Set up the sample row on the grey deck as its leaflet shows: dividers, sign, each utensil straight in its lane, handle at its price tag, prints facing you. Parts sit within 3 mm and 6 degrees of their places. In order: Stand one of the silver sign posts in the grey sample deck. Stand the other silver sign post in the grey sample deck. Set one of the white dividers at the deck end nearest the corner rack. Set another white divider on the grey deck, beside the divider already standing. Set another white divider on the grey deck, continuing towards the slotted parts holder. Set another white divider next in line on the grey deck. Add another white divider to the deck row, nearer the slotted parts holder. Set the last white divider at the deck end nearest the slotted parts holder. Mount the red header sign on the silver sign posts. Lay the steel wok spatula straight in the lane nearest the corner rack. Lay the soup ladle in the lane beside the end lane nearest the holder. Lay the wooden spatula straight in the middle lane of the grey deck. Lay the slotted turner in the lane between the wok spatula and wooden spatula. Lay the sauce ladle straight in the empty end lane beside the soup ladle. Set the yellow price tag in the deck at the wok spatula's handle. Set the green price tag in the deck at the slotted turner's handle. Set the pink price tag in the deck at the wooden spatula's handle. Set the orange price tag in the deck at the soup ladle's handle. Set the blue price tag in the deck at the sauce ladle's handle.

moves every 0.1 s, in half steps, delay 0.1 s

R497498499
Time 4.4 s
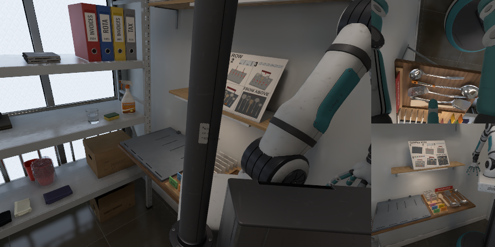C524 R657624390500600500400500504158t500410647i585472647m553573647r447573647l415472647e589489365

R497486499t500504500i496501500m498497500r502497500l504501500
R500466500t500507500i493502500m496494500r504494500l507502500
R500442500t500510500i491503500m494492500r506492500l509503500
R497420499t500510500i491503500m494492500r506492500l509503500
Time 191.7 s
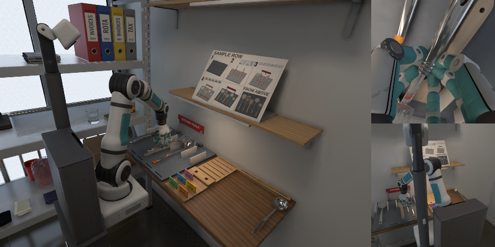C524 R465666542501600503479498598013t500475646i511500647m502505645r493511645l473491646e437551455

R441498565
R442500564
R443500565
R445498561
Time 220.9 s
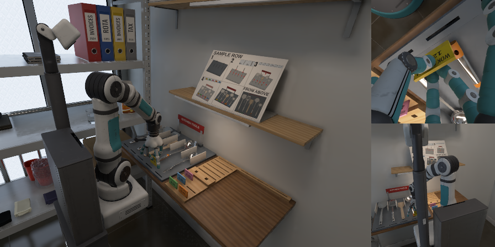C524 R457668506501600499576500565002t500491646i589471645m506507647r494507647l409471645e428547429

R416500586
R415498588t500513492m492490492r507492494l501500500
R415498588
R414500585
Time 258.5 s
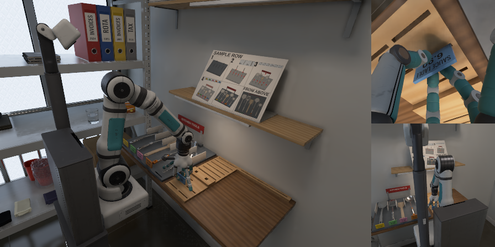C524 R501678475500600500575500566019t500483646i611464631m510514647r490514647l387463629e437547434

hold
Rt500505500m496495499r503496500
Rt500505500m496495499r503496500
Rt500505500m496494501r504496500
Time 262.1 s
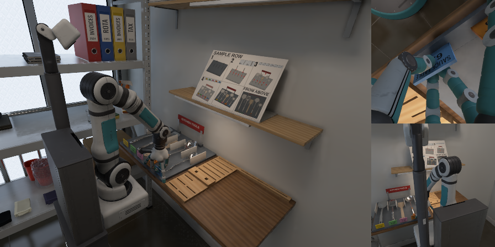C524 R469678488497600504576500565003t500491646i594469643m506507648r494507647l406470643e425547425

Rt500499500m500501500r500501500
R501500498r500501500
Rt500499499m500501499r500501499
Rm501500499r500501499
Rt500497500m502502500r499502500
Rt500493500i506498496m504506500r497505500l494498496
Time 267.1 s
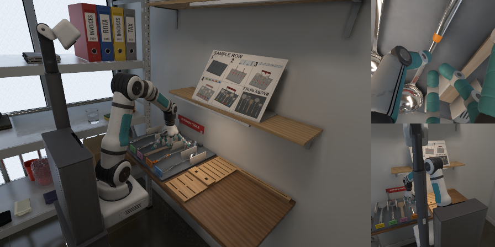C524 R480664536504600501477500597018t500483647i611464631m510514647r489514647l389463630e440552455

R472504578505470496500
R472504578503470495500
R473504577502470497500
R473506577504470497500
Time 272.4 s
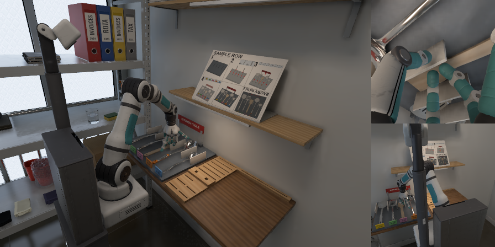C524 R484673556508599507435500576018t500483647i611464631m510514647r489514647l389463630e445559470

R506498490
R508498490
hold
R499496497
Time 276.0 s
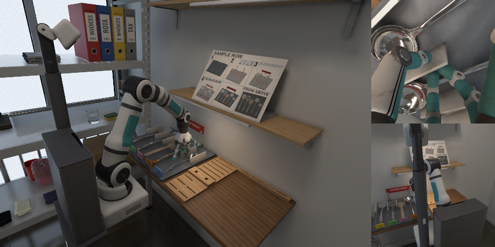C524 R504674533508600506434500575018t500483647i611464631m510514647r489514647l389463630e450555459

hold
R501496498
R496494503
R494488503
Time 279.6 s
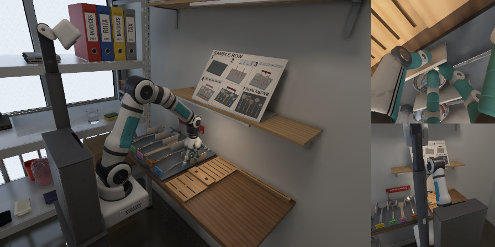C524 R518671517508599507434500575018t500483647i611464631m510514647r489514647l389463630e452553452

R499478497
hold
hold
hold
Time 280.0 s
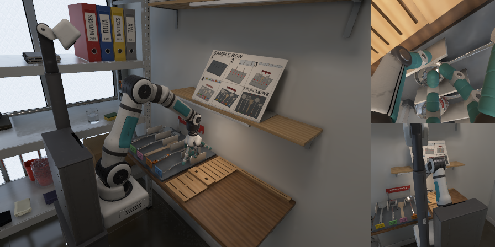C524 R518669517508599507434500575018t500483647i611464631m510514647r489514647l389463630e451553451

R487478486
R476460473500504500500
R476460452502522501500
R481472432500542504500
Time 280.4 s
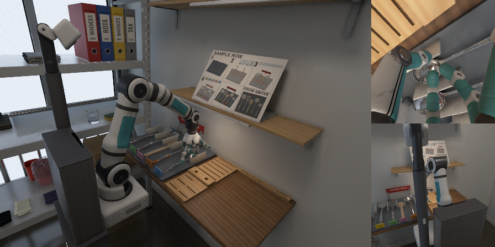C524 R515663513508599507436500577018t500483647i611464631m510514647r489514647l389463630e447551448

R487478417500558504500
R489482409500566504500
R487482404499568506500
R487482404499570506500
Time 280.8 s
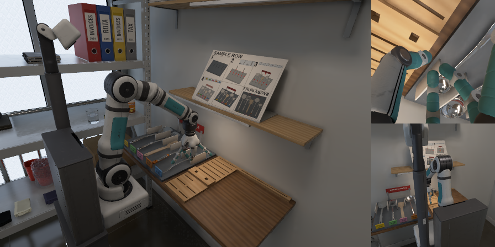C524 R511659492507600503482498598018t500483647i611464631m510514647r489514647l389463630e437547435

R489482405500570504500
R488484406499570506500
R488484406499568506500
R488484406499568506500
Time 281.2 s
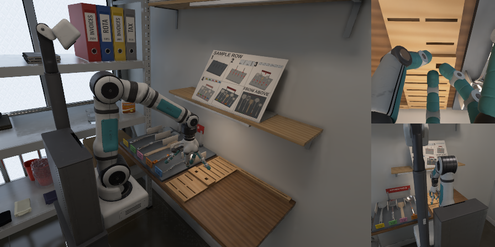C524 R509656475504600501528498596018t500483647i611464631m510514647r489514647l389463630e429547429

R489484409500566504500
R490486419500560504500
R493488439498546503500
R497492457498530503500
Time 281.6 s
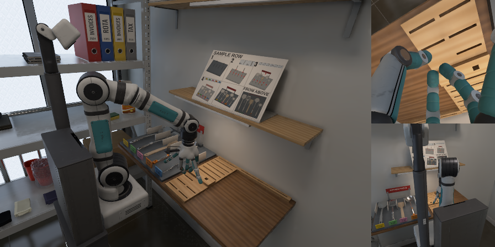C524 R506652455501600501571499571018t500483647i611464631m510514647r489514647l389463630e418547425

R498496478499514502500
hold
R501500498
hold
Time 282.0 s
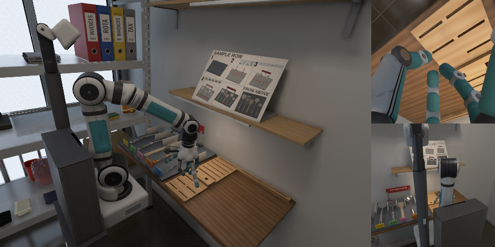C524 R506652452500600500575500566018t500483647i611464631m510514647r489514647l389463630e417547425

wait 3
R502500501
hold
hold
R501500498500502500500
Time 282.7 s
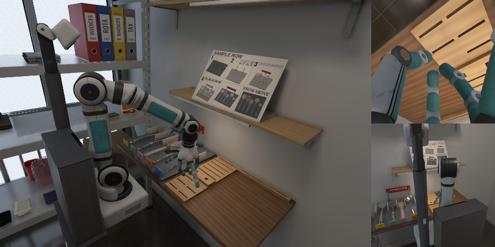C524 R506652453500600500575500566018t500483647i611464631m510514647r489514647l389463630e417547425

hold
hold
hold
hold
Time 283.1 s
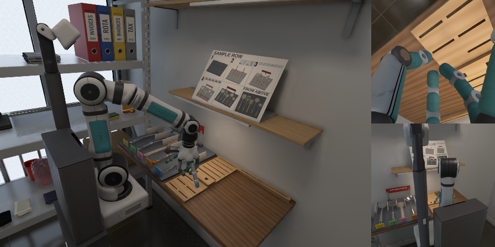C524 R506652453500600500576500565018t500483647i611464631m510514647r489514647l389463630e417547425

hold
hold
hold
hold
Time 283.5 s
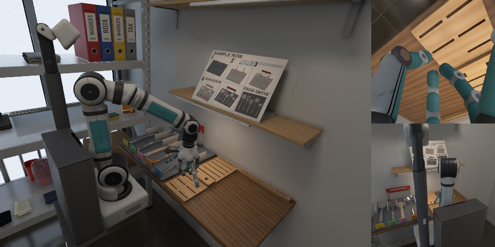C524 R506652453500600500576500565018t500483647i611464631m510514647r489514647l389463630e417547425

hold
hold
hold
hold
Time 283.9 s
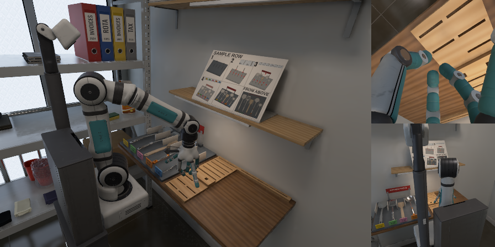C524 R506652453500600500576500565018t500483647i611464631m510514647r489514647l389463630e417547425

done
